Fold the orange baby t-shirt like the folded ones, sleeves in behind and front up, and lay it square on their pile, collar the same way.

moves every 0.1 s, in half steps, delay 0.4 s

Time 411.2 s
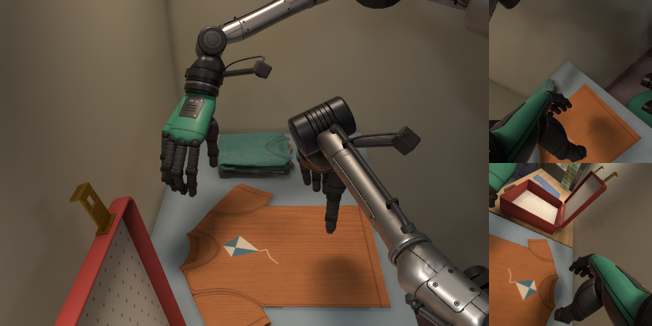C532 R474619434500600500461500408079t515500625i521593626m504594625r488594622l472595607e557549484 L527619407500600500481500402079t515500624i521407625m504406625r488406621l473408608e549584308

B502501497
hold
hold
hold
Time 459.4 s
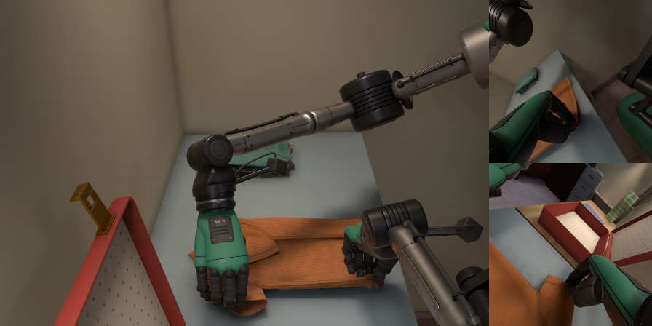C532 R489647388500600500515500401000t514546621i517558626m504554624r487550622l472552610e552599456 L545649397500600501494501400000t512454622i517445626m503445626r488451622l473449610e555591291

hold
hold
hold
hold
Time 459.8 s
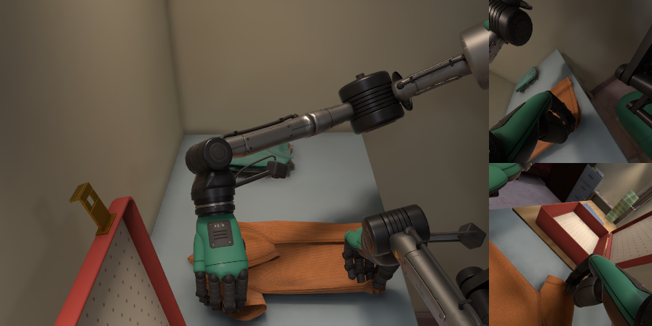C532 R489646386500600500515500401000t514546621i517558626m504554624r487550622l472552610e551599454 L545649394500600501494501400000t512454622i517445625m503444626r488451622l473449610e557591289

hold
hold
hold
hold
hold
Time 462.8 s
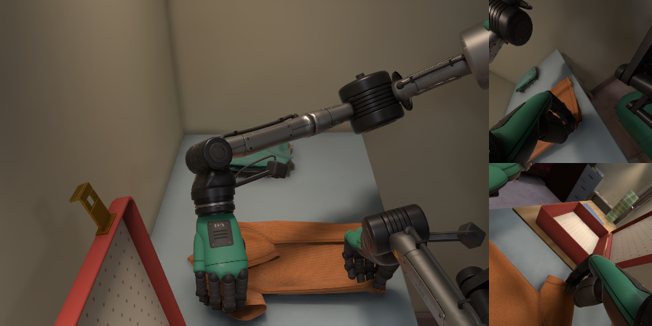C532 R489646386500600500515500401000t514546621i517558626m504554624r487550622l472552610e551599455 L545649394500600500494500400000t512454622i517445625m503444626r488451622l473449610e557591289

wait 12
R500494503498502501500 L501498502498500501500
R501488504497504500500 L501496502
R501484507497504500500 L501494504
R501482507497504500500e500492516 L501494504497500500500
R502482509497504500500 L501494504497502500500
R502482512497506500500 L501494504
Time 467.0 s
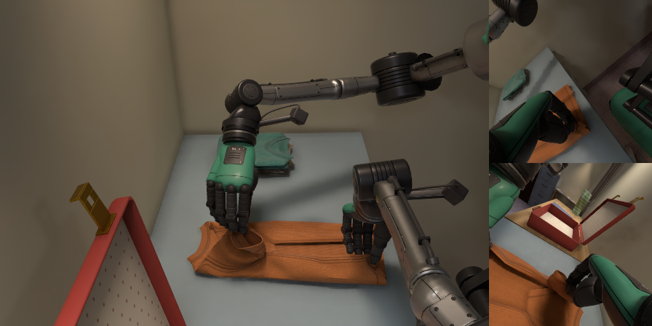C532 R492637420499598480479480404000t514546621i517558626m504554624r487550622l472552610e571601485 L546647407499599487487487402000t512454622i517445625m503444626r488451622l473449610e547590306

R503524516 L503508503
R503522513500504500500 L503506503
R503520510502504499500 L501506504500502500500
R502520509502504499500 L500506503
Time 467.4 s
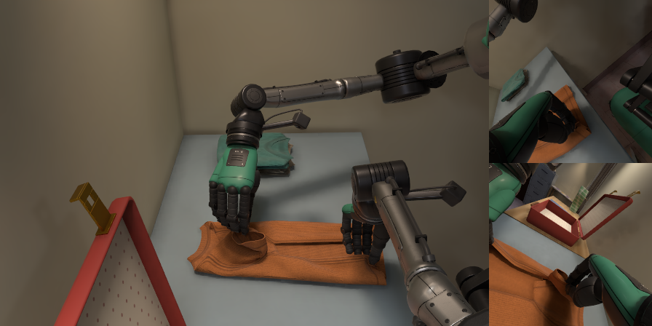C532 R493642425499598479475479405000t514546621i517558626m504554624r487550622l472552610e574601487 L547648408499599486486486402000t512454622i517445625m503444626r488451622l473449610e547590308

R501520507500504500500 L500506500
R499516506 L500506500
R501510504
hold
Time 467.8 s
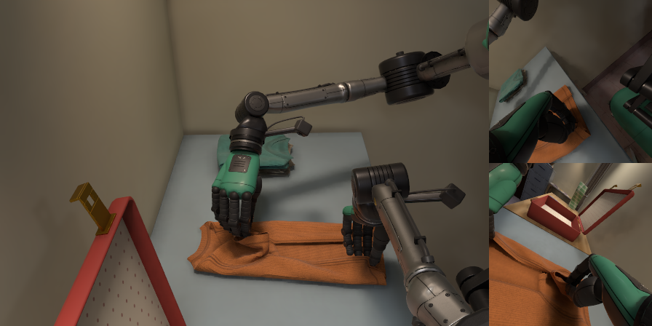C532 R493646427499598480472480406000t514546621i517558626m504554624r487550622l472552610e576602488 L547650409499599486486486402000t512455622i517445626m503444626r488451622l473449610e547590309

hold
hold
hold
hold
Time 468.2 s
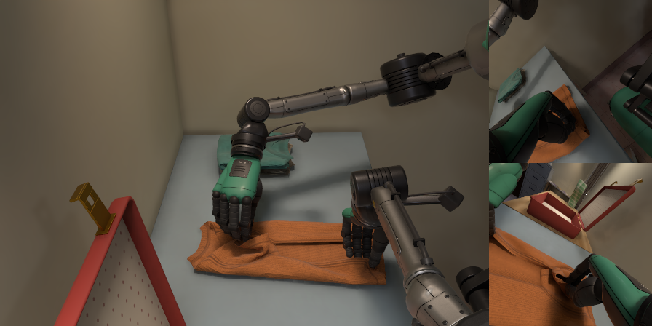C532 R493649428498598479470480407000t514546621i517558626m504554624r487550622l472552610e577603488 L547651409499599486486486402000t512455622i517444626m503444626r488451622l473449610e547591309

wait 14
R500502500 L501500502503500500500
R500502500502500499500 L501502504506500501500
R500502500 L501502507507500499500
R500502500503500500500t504522489 L501502507507500499500
R501502502504500499500t503515493i503484494m500496498r500502500l500501500 L501502507t506483492i503515494m501508496r500498500l500498500
R501500502504502499500t502501500i503492497m500501500r500506500l500505500 L501500507504500499500t504497499i503507497m501502498r500494500l500495500
R500498503504502499500t500490503i503501499m500505501r500507500l500508500 L501500507504500499500t502509502i502498499m500497499r500490500l499489500
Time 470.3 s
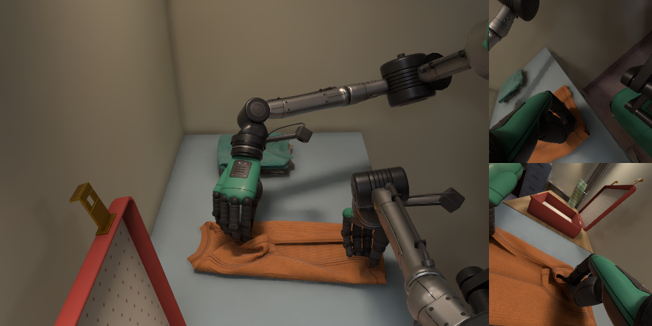C532 R493650429499598480470480407000t514546621i517558626m504554624r487550622l472552610e577603488 L547651409499599488485488402000t512454622i517444626m503444626r488451622l473449610e547592309

R501498504506500501500t499489503r500507500 L502500506t501509503i500498500m500498500r500493500l500495500
R501498504506500501500t499486502i501505500m500506501r500507500l500506500 L504498507503500500500t502514502i500494500m500495500r500493500l500494500
R503498503504500499500t500494501i500503501m500502501r500504500 L502498509503500500500t501507501i501496500m500497500r500497500
R503498503504500499500t500495500i500505500m500505500r500505500l501506500 L501498507504500499500t500506500i500495500m500495500r500495500l500494500
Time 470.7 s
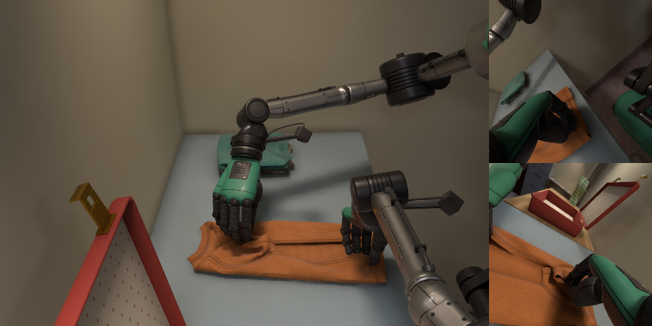C532 R493650429499598482470483406000t516545622i520558626m504554624r487552622l472554610e577603488 L547651411500600492485492401000t514455622i521444626m504444626r488449622l473447609e548593308

R501498504506500501500t500499500i500502500m500502500r500502500l501503500 L501500507504500499500t500501500i500498500m500498500r500497500l500497500
R501500504t500496500i500505500m500505500r500505500l500505500 L499500506503500500500t500504500i500496500m500496500r500495500l500495500
R502500506504500499500t500498500i500502500m500502500r500502500l500502500 L502500506503500500500t500502500i500498500m500498500r500498500l500497500
R502498506504500499500t500495500i500505500m500505500r500505500l500505500 L502498506503500500500t500505500i500495500m500495500r500496500l500495500
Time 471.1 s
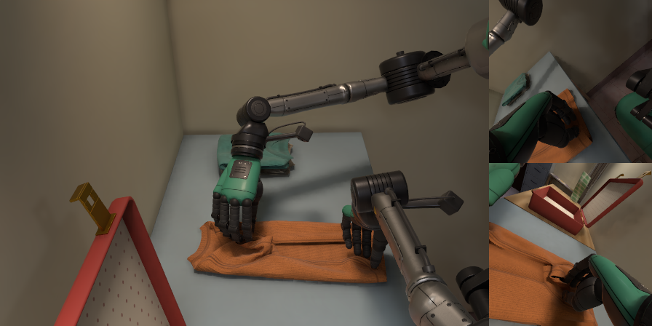C532 R494650430499599486470486406014t515532625i521561625m504561625r487561621l472562610e577602488 L547651413500600494485494401013t515467624i521440625m504440625r488440622l472439610e548593309

R501498504506500501500t500498500i500501500m500502500r500502500l500502500 L501498504504500499500t500502500i500498500m500498500r500498500l500498500
R502498506506500501500t501495500i500505500m500505500r500505500l500505500 L501498504504500499500t500505500i500495500m500495500r500495500l500496500
Rt501498500i500502500m500502500r500502500l500502500 L501498504503500500500t500502500i500498500m500498500r500498500l500498500
R501496504t500496500i500504500m500503500r500504500l500503499 L501496504t500503500i500497500m500497500r500497500l500497500
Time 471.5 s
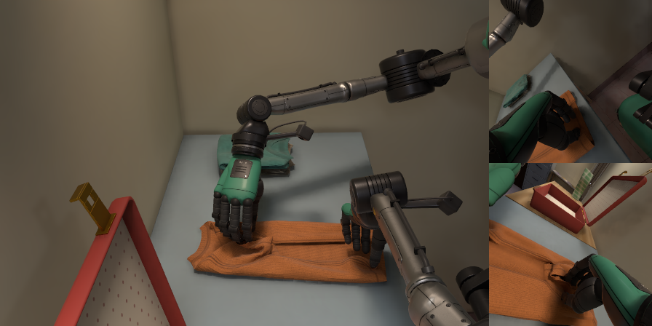C532 R494650431500599489470489405022t515529625i521565625m504565625r487566622l472568610e577601489 L547651414500600497485497401020t515471625i521436625m504436625r488435622l472433610e549594309

R501492504t500498500i500502500r500502500 L501492504t500502500
R502486506t500497500i500502500m500502500r500502500l500502500 L500486503
R501482504m500502500r500501500l500502500 L500480503i500499500m500499500r500499500l500499500
R501480504502500499500t500498500i500501500r500501500 L500478503t500501500
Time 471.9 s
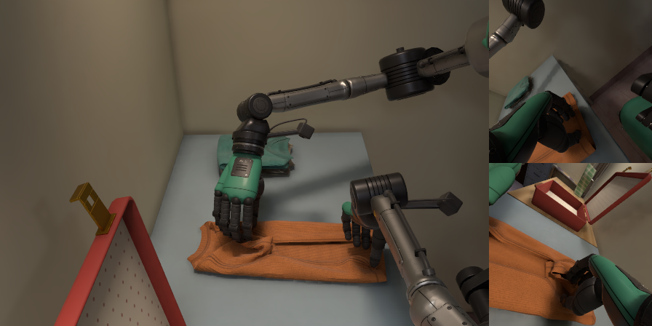C532 R494650432499600492470493405030t515525624i521570625m504570625r487570622l472572610e577600489 L548651415500600499485500401029t515475624i521431625m504431625r488431622l472429610e549595309

R502478506l500501500 L500478503
R505478506501502502500 L501480502500496500500
R508478506501504502500 L502480499500494500500
R514478507502506499500 L500480497500492500500
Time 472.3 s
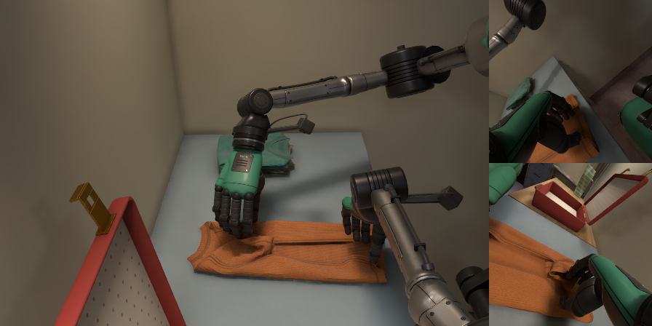C532 R495647433499600492470493405035t515522624i521572625m504572626r487572622l472574609e577600490 L548648416500600500485500401032t515477624i521430625m504429625r488429622l472427610e548594309

R518476509503508497500l500499500 L500478497500492500500
R523474509503508497500 L502478496500492500500
R527474511503508500500 L502478496500492500500
R533474512503506500500 L502476493500492500500
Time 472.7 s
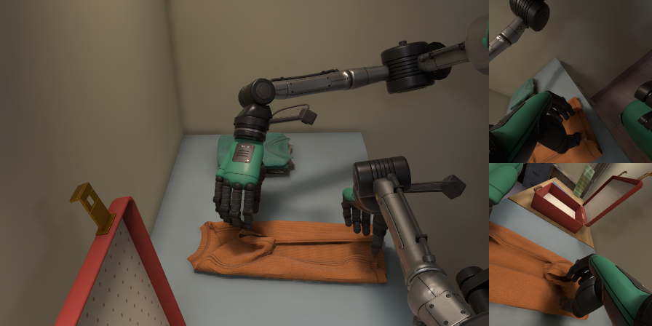C532 R495643435499600494468494405037t515521624i521572625m504573626r487573622l472575609e578598492 L548644416500600500487500401033t515477624i521429625m504429625r488429622l472427610e548592309

R533474512502506499500 L502478493500492500500
R521482506t500501500 L502486496500494500500
R507494502
R500500500
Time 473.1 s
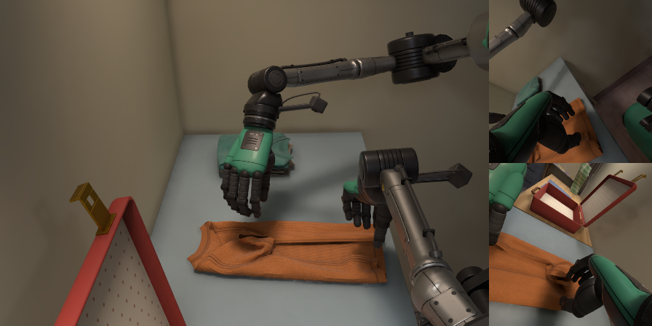C532 R500638437500600496463496407037t515521624i521572625m504573626r487573622l472575609e582594497 L548640415500600500493500400033t515477624i521429625m504429625r488429622l472427610e547591308

hold
R497500497
R491504479504496499500
R481508458509492498500
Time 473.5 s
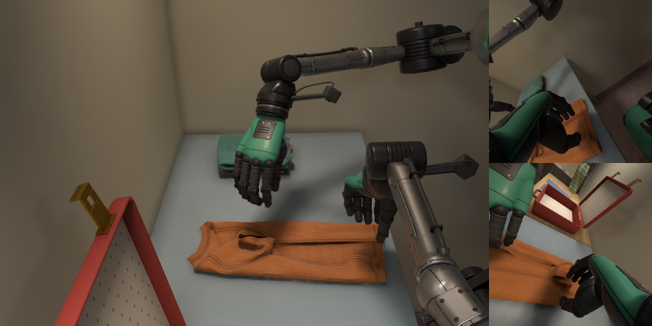C532 R504634438500600496460496408037t515521624i521572625m504573626r487573622l472575609e586591500 L548637415500600500498500400033t515477624i521429625m504429625r488429622l472427610e547590307

R478510448510490497500
R479512453512490495500
R483512460513490497500
R486512467512490498500
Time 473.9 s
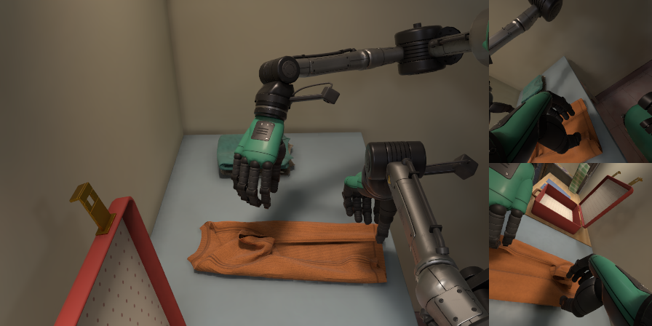C532 R504635437500600497461498408036t515522624i521572625m504573626r487573622l472575609e584592499 L548637415500600500498500400033t515477624i521429625m504429625r488429622l472427610e547590307

R491514476509492498500
R493516485509492498500
R496520493
R499524498
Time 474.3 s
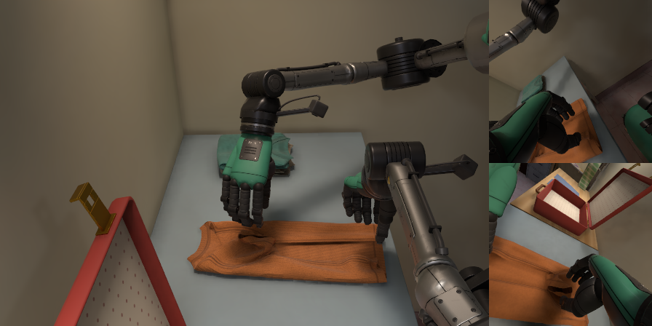C532 R499637427503600506468506405036t515522624i521572625m504573626r487573622l472575609e574596490 L548637415500600500498500400033t515477624i521429625m504429625r488429622l472427610e547590307

R501528502
R501528504
R501526504
R501522504
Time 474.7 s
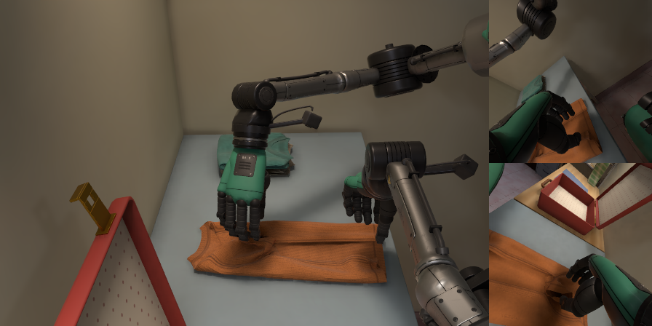C532 R498641424504599512474513404036t515522624i521572625m504573626r487573622l472575609e569597486 L548637415500600500498500400033t515477624i521429625m504429625r488429622l472427610e547590307

R501514507e502496506
R500508510
R500502516 L500498500
R502502522
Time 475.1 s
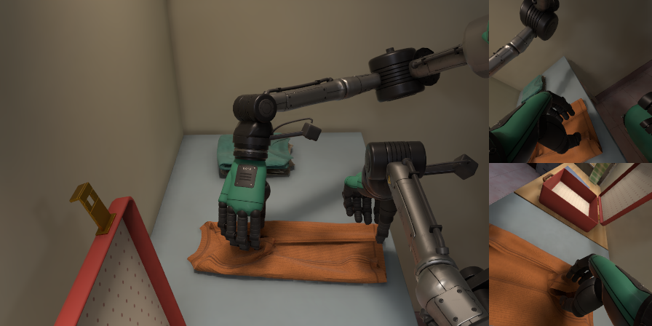C532 R498647425504599512474512404036t515522624i521572625m504573626r487573622l472575609e571599486 L548637415500600500498500400033t515477624i521429625m504429625r488429622l472427610e547590307

R503500526
R503500529
R502500527
R502500527
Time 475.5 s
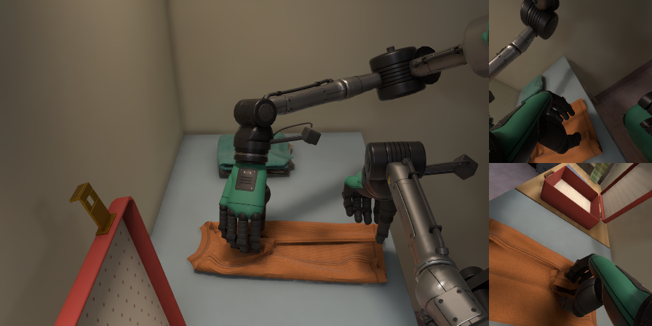C532 R498649427504599512474512404036t515522624i521572625m504573626r487573622l472575609e571599487 L548637415500600500498500400033t515477624i521429625m504429625r488429622l472427610e547590307

R503500526
R503500526
R502498527
R500498526
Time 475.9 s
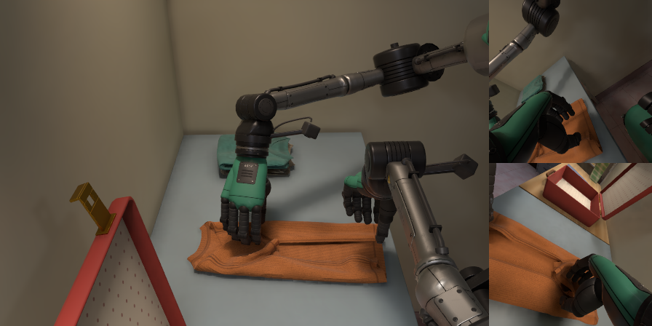C532 R498649432504599512474512404036t515522624i521572625m504573626r487573622l472575609e573598489 L548637415500600500498500400033t515477624i521429625m504429625r488429622l472427610e547590307

R502500522 L500500500500498500500
R504500517 L500500500500496500500
R506494513500502500500 L502500499502488499500
R508488509498504501500 L500500497500482497500t500499500r500501500e502500493
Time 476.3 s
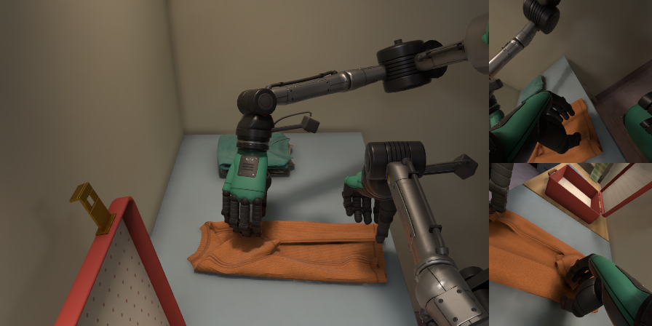C532 R499649438504599512474512404036t515522624i521572625m504573626r487573622l472575609e575597491 L548637415500600500498500400033t515477624i521429625m504429625r488429622l472427610e547590307

R511478507497506500500 L499500496500478497500i500501500m500501500
R511470507497506500500 L499500496500478497500i500499500m501500500l500501500
R512468505497506500500 L499500493502478496500i500501500m500501500
R514472504497508500500t500501500m500499500r500498500l500498500 L498500491500478497500i500499500
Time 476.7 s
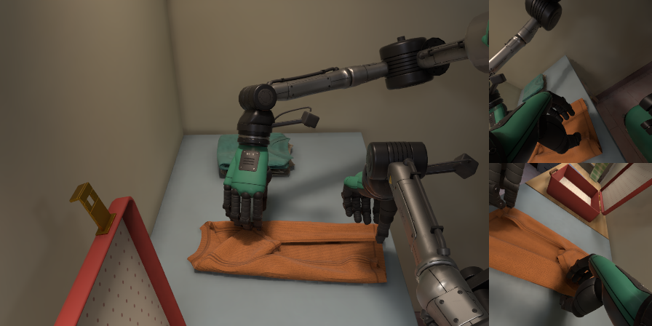C532 R499649442504599512473512404036t515522624i521572625m504573626r487573622l472575609e577596493 L548637415500600500502500400033t515477624i521429625m504429625r488429622l472427610e548591306

R517478504496512501500i500499500r500499500l500499500 L500502490502478499500i500501500
R519484505494516499500r500499500 L500502490502478499500t500499500i500502500m500501500r500501500
R522488505494518499500i500499500m500499500 L498502488500478497500t500495499i500502500
R527488504494520499500r500499500 L498504488500478497500t500499500l500501500
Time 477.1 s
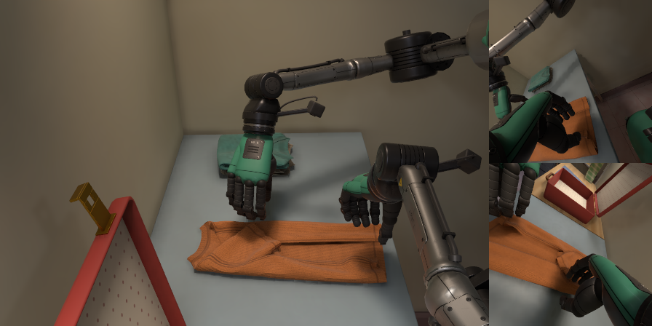C532 R501644443504599509469510405036t515522624i521572625m504573626r487573622l472575609e580593496 L548637414503600501518501402032t515476624i521429625m504429625r488430622l472427610e549592305

R529490504494520499500i500499500m500499500 L497504487500478497500
R532490504494518499500r500499500l500499500 L497502487502478496500i500499500
R535492505493518498500t500505499i500498499m500498499 L497502487500478497500i500501500
R538492505493520498500t500502500i500499500m500499500r500499500 L499504486500478497500i500499500r500501500l500501500
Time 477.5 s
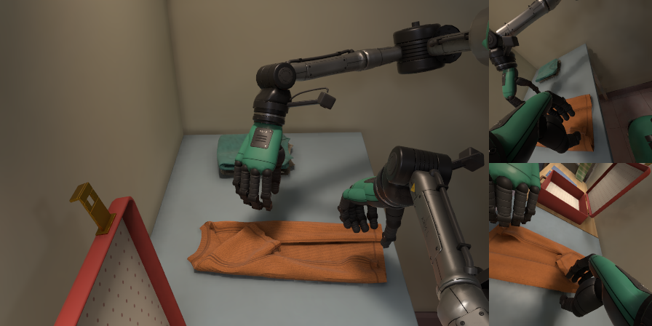C532 R505640444505600506459507409034t515523624i521572625m504572625r487572622l472573609e586591500 L547637411504600503533501406029t515475624i521431625m504431625r488430622l472428610e551594302

R541494505494520499500t500504500i500498500m500499500 L499504486500478497500i500501500m500501500
R542496504496518498500t500499500i500500501r500499500l500499500 L497504484500478497500i500499500m500499500
R545496504496518498500t500502500i500499500m500499500 L497502484500478497500t500495499i500502500m500501500
R545498501494518499500t500499500 L497504487500480497500t500499500i500501500
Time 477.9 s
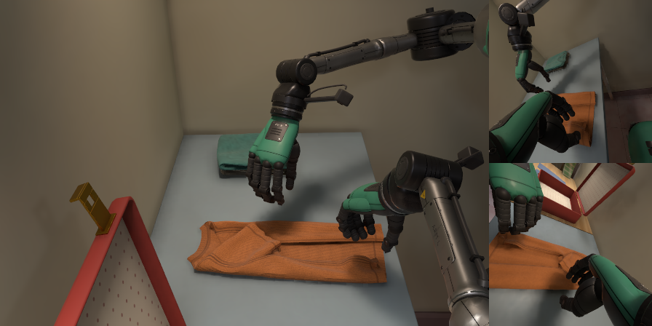C532 R512638445506600501447504416032t515524624i521570625m504570625r487571622l472573609e594585505 L547638409506600504548501412029t515475624i521431625m504431625r488430622l472428610e553596300

R530500501 L498502491502486499500t500497500e502500496
R511500501499504498500 Lt500502500e499496498
Rt500499500 L500500500500500500500
Lt500502500
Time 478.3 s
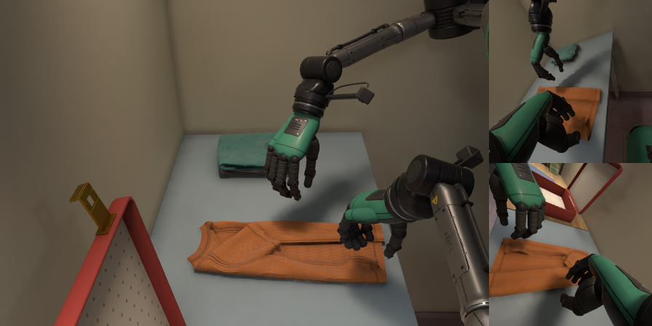C532 R521637446506600496435501424029t515526624i521569626m504569625r487570622l472572609e602574510 L546639406508600506562500421028t515474624i521431625m504431625r488431622l472429610e555598298

R500500500
L502500499
R500502500e499498498 L500502500e507488499
Re500494497 L500502500e513478500
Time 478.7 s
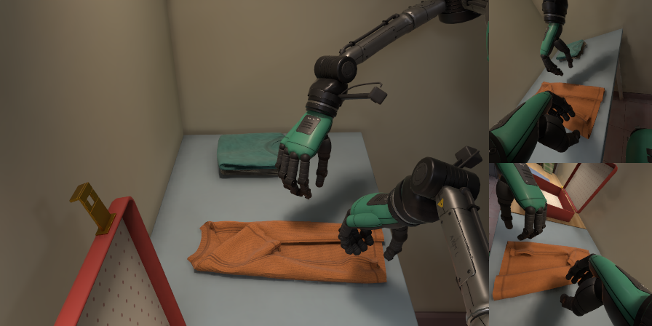C532 R525637446506600494431500428029t515525624i521568625m504569625r487570622l472572609e605567511 L546639405508599507567500425027t515474624i521432625m504432625r488431622l472429610e556598297

Re501492494 Le517470499
Re501494494 Le518472500
R500500500e501492494 L502500499e518472500
R500500500e501490494 Le516474500
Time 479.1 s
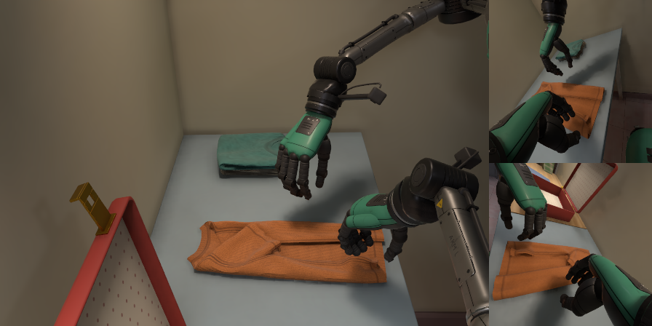C532 R525637446506600494431500427029t515525624i521568625m504569625r487570622l472572609e605568511 L546639405508599507566500425027t515474624i521432625m504432625r488431622l472429610e556598297

R500498500e502490496 L500500500e511478501
Re502494496 Le507484502
L500498500
hold
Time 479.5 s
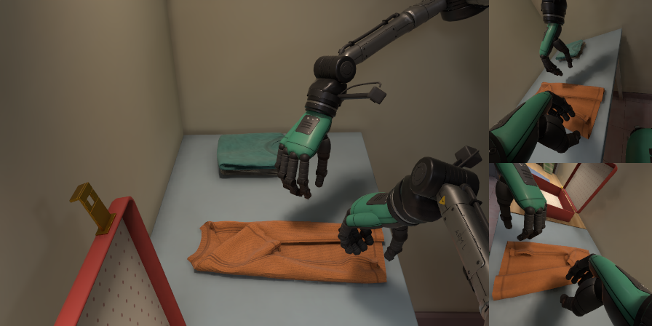C532 R525637446507600494431500427029t515525624i521568625m504569625r487570622l472572609e605566510 L546639405508599507566500425027t515474624i521432625m504432625r488431622l472429610e559591297

hold
R500498500
L500498500
hold
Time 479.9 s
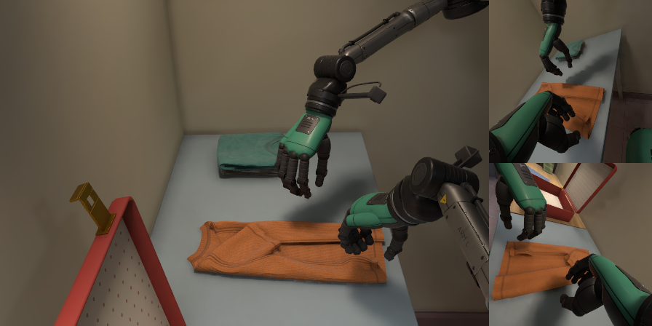C532 R525637446506600494431500427029t515525624i521568625m504569625r487570622l472572609e605565509 L546639405508599507566500425027t515474624i521432625m504432625r488431622l472429610e561588297

Re504508499
Re507518496
Re511528494
Re515534493
Re517542489
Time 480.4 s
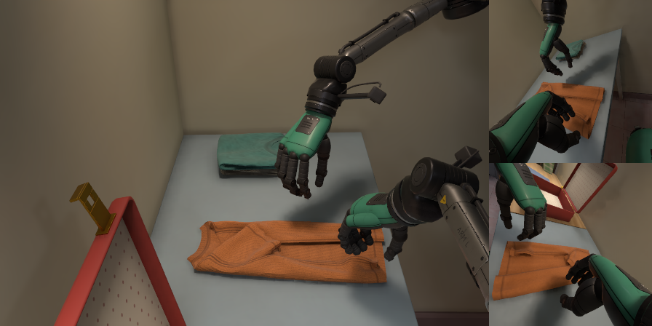C532 R525637446506600494431500427029t515525624i521568625m504569625r487570622l472572609e605565509 L546639405508599507566500425027t515474624i521432625m504432625r488431622l472429610e561588297

Re519550485
Re520558481
Re522566474
R500498500500500500500e522570467
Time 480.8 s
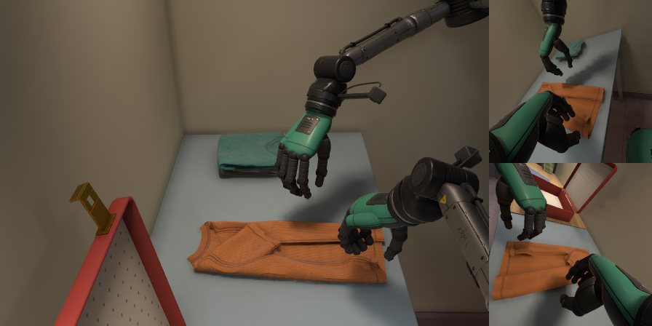C532 R525637446506600494431500427029t515525624i521568625m504569625r487570622l472572609e608570508 L546639405508599507566500425027t515474624i521432625m504432625r488431622l472429610e561588297

R500498503e519564463
Re511540475
R500500500
hold
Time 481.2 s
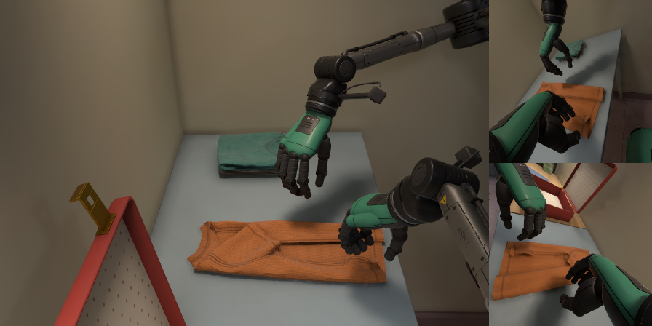C532 R525637446506600494431500427029t515525624i521568625m504569625r487570622l472572609e612582504 L546639405508599507566500425027t515474624i521432625m504432625r488431622l472429610e561588297

hold
R512500495500504500500 L500500500500498500500
R522500489500508500500 L500500500500496500500
R530500486497510500500 L501500502500496500500
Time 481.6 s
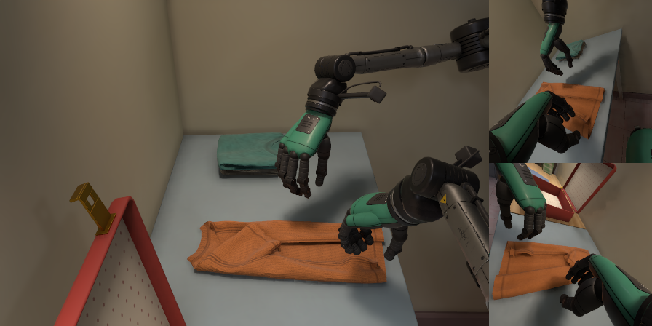C532 R525637446506600494431500427029t515525624i521568625m504569625r487570622l472572609e614591499 L546639405508599507566500425027t515474624i521432625m504432625r488431622l472429610e561588297

R533500486497510500500 L501500502503496500500
R534504485497512500500 L500500503503494500500
R536504484497514500500 L500502503503492500500
R537506482497516500500 L501504502502492499500
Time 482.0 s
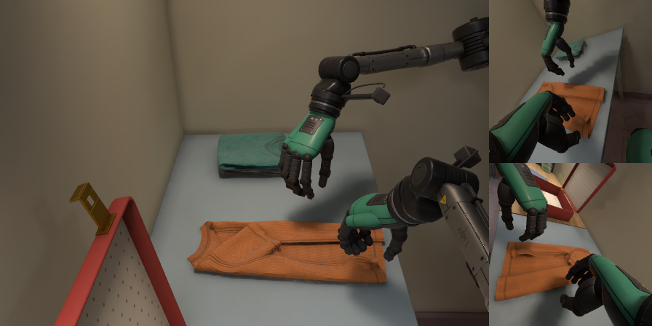C532 R527637445506600494429500429029t515525624i521568625m504569625r487570622l472572609e616590499 L546639405508599507567500426027t515474624i521432625m504432625r488431622l472429610e561588297

R538508484497516500500r500499500l501499500 L501504502502492499500
R537510482497516500500t500501500 L500504503503492500500
R536512484497516500500 L500506503503492500500
R531512485497518500500 L500508503503492500500
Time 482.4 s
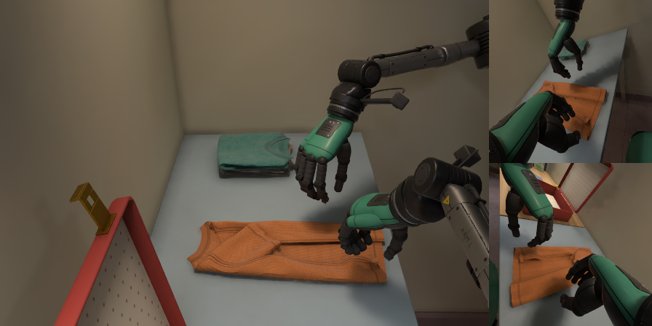C532 R534638442506599491423498436029t515525624i521568625m504569625r487570622l472572609e624589499 L546640405507599509570501429027t515474624i521432625m504432625r488431622l472429610e562589298

R530514486497518500500 L500510503503492500500
R525514487499518498500t500504500i500498500m500499500 L500510503503490500500
R524516488497518497500t500500501i500499500 L501510502502490499500
R518516488496518498500t500499500 L500510503502492499500
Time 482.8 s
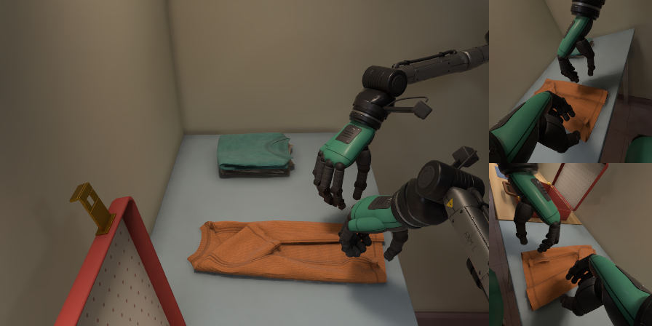C532 R542640438504599488416497446029t515525624i521568625m504569625r487569621l473571609e634590497 L546641406507599511574502433027t515474624i521432625m504432625r488431622l472429610e563591298

R512518490497516500500 L501514504503492500500
R508520491498512501500 L501518504501492502500
R509522492500510503500 L501522504501492502500
R508524494500508503500 L501524504501492502500
